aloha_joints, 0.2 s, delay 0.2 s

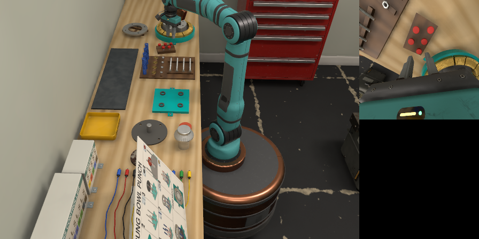R joints 40 -5 106 0 78 72, 479 -347 87, 0 0 -100, 93 -37 1, 30. Camera -95 1352 1061, 22 -71 -67, -95 -30 1
[0.694, -0.086, 1.856, 0.002, 1.365, 1.258, 0.28]

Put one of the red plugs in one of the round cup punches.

[0.697, -0.081, 1.900, 0.003, 1.315, 1.253, 0.28]
